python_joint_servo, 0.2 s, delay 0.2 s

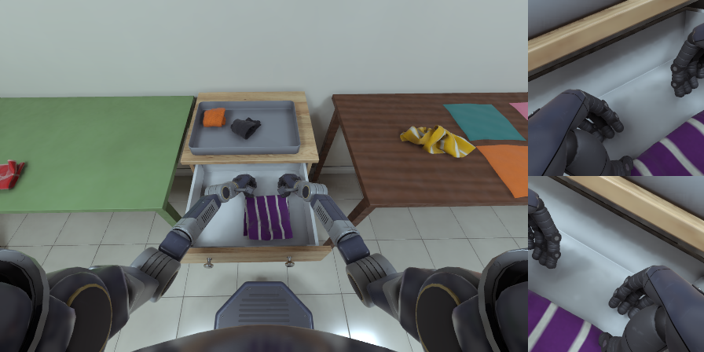R joints 16 21 -37 51 34 -27 -4, 558 -80 697, 3 29 -96, 99 15 7, 32, tips 15 23 124, 21 70 125, 4 70 125, -13 70 122, -27 72 109. L joints 16 23 -44 48 45 -23 -4, 557 49 697, 2 -39 -92, -99 14 -8, 31, tips 15 -24 124, 21 -70 125, 4 -70 125, -13 -70 122, -27 -73 109. Torso joints 641. Base. Head 0 56. Camera 104 0 1490, 56 0 -83, 0 -100 0
right.servo_j([0.279, 0.364, -0.648, 0.890, 0.600, -0.466, -0.078])
right.gripper.move(0.032)
right.move_thumb(0.015, 0.023, 0.124)
right.move_index(0.021, 0.070, 0.125)
right.move_middle(0.004, 0.070, 0.125)
right.move_ring(-0.013, 0.070, 0.122)
right.move_little(-0.027, 0.072, 0.109)
left.servo_j([0.282, 0.404, -0.772, 0.834, 0.785, -0.396, -0.072])
left.gripper.move(0.031)
left.move_thumb(0.015, -0.024, 0.124)
left.move_index(0.021, -0.070, 0.125)
left.move_middle(0.004, -0.070, 0.125)
left.move_ring(-0.013, -0.070, 0.122)
left.move_little(-0.027, -0.073, 0.109)
torso.move(0.641)
base.move(0.000, 0.000, 0.000)
head.move(-0.001, 0.978)

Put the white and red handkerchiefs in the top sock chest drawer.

right.servo_j([0.295, 0.362, -0.663, 0.884, 0.707, -0.362, -0.198])
right.move_middle(0.004, 0.070, 0.126)
left.servo_j([0.294, 0.406, -0.788, 0.827, 0.902, -0.300, -0.200])
left.move_ring(-0.012, -0.071, 0.121)
left.move_little(-0.027, -0.072, 0.109)
